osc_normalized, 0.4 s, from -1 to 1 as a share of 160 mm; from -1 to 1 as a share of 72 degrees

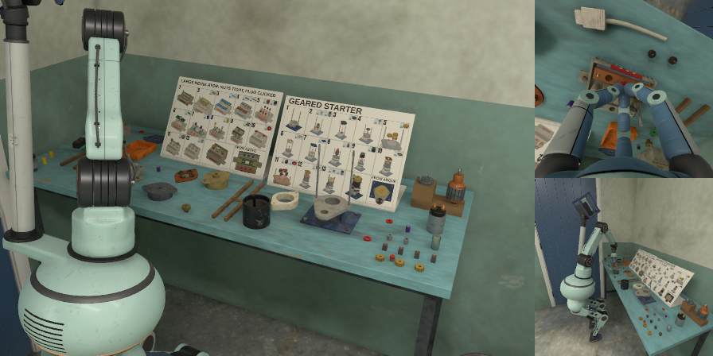R 330 315 69, 0 -1 -100, 14 99 -1, 0, tips 0 -8 147, 7 4 148, -7 5 147. Base. Camera -873 -811 783, 81 38 -44, 43 -90 1

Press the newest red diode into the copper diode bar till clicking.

[0.000, 0.000, -0.049, 0.000, 0.000, 0.000, 1.00, 0.000, 0.013, -0.013, -0.028, -0.014, -0.016, 0.018, -0.012, -0.018, 0.000, 0.000, 0.000]
